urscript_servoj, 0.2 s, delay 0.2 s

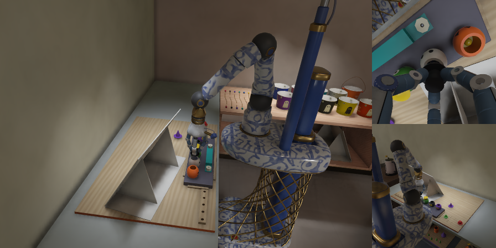R joints -77 27 -46 125 31 40 -17, 351 222 123, 0 0 -100, 90 44 0, 20, tips 0 -17 147, 16 9 146, -16 10 146. Torso joints 556. Base. Camera 309 1219 787, 8 -88 -47, -99 -12 6
servoj([-1.3433, 0.4791, -0.8057, 2.1788, 0.5427, 0.6931, -0.2955])
rq_move(218)
set_thumb([0.000, -0.017, 0.147])
set_index([0.016, 0.009, 0.146])
set_middle([-0.016, 0.010, 0.146])
set_torso([0.556])
set_base([0.000, 0.000, 0.0000])

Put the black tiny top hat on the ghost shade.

servoj([-1.3032, 0.5115, -0.7593, 2.1911, 0.5862, 0.6499, -0.3333])
rq_move(245)
set_thumb([0.000, -0.013, 0.145])
set_index([0.012, 0.006, 0.144])
set_middle([-0.010, 0.006, 0.144])
set_base([0.000, 0.000, -0.0001])
